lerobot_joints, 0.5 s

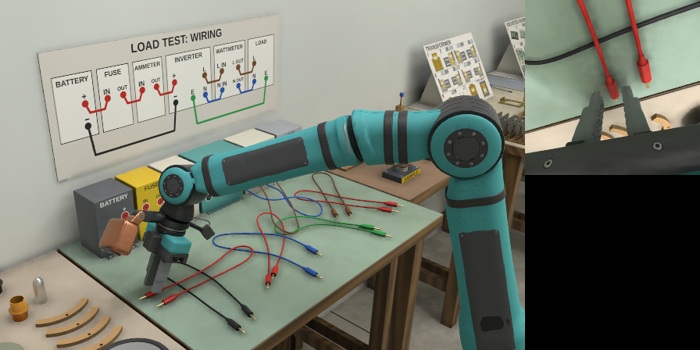R joints -11 9 103 23 56 -64, 756 204 30, 17 36 -92, -90 44 0, 24. Camera 106 1005 742, 40 -82 -42, -90 -44 0
{"j1.pos": -10.7, "j2.pos": 9.2, "j3.pos": 102.6, "j4.pos": 22.8, "j5.pos": 55.9, "j6.pos": -64.3, "grip.pos": 22}

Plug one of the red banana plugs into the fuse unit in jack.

{"j1.pos": -10.8, "j2.pos": 9.6, "j3.pos": 103.5, "j4.pos": 22.7, "j5.pos": 54.6, "j6.pos": -64.9, "grip.pos": 0}
